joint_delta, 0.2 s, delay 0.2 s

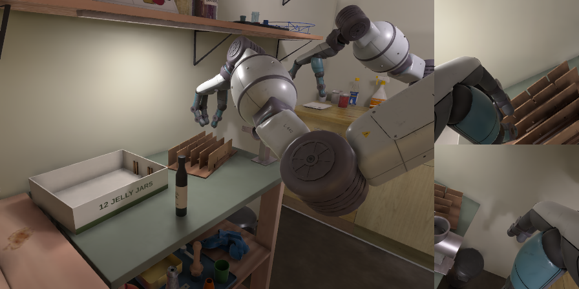R joints 82 35 -56 118 36 -98 62, 698 -59 273, 0 0 -100, 100 0 0, 119, tips 21 -14 152, 30 130 154, 6 130 155. L joints 61 30 -27 97 17 -87 42, 834 271 167, 4 1 -100, -96 -29 -4, 14, tips 22 -41 153, 30 -75 154, 6 -75 155. Torso joints 465. Base. Camera 159 853 408, 69 -64 -34, -66 -75 5

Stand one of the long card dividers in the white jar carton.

R499500500500501501500500 L568432467319439584521499t500500500i500499500m500500500 B500500500
